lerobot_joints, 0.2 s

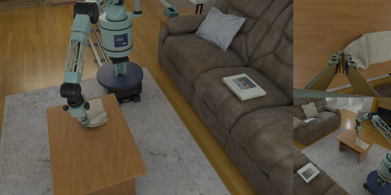R joints 29 76 55 2 60 76, 873 -461 557, -15 13 -98, -94 27 18, 1. Torso joints 26. Base. Camera 1946 -478 1688, -69 28 -67, 36 93 1
{"j1.pos": 29.4, "j2.pos": 76.4, "j3.pos": 54.6, "j4.pos": 2.4, "j5.pos": 60.2, "j6.pos": 75.8, "grip.pos": 1, "t1.pos": 25.9, "forward.pos": 0.0, "left.pos": 0.0, "turn_left.pos": 0.0}

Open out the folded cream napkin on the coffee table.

{"j1.pos": 29.5, "j2.pos": 82.1, "j3.pos": 45.0, "j4.pos": 3.0, "j5.pos": 62.6, "j6.pos": 83.5, "grip.pos": 1, "t1.pos": 25.8, "forward.pos": 0.0, "left.pos": 0.0, "turn_left.pos": 0.0}
